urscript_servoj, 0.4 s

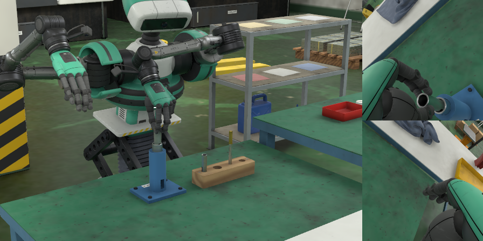R joints 94 103 -48 110 -82 86 -170, 407 -469 1102, 0 0 -100, 100 0 0, 96, tips 15 -12 123, 21 106 124, 4 106 125, -13 107 122, -28 104 102. L joints 124 -11 -92 90 76 -89 98, 404 -207 973, -2 1 -100, -100 5 2, 15, tips 15 -30 124, 24 -58 125, 6 -61 125, -10 -43 56, -22 -42 51. Torso joints 180. Camera 1819 -1198 1534, -76 58 -30, 61 79 0
servoj([1.6451, 1.7979, -0.8296, 1.9124, -1.4288, 1.4944, -2.9703]) # right
rq_move(0) # right
set_thumb([0.015, -0.012, 0.123]) # right
set_index([0.021, 0.106, 0.124]) # right
set_middle([0.004, 0.106, 0.125]) # right
set_ring([-0.013, 0.107, 0.122]) # right
set_little([-0.028, 0.104, 0.102]) # right
servoj([2.1638, -0.1841, -1.6110, 1.5789, 1.3305, -1.5555, 1.7148]) # left
rq_move(216) # left
set_thumb([0.015, -0.030, 0.124]) # left
set_index([0.024, -0.058, 0.125]) # left
set_middle([0.006, -0.061, 0.125]) # left
set_ring([-0.010, -0.043, 0.056]) # left
set_little([-0.022, -0.042, 0.051]) # left
set_torso([0.180])

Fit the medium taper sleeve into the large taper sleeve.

servoj([2.0716, -0.1879, -1.6243, 1.6003, 1.2394, -1.5677, 1.7421]) # left
rq_move(254) # left
set_thumb([0.017, -0.046, 0.119]) # left
set_index([0.023, -0.050, 0.123]) # left
set_middle([0.006, -0.052, 0.122]) # left
set_ring([-0.010, -0.044, 0.055]) # left
set_little([-0.021, -0.041, 0.051]) # left
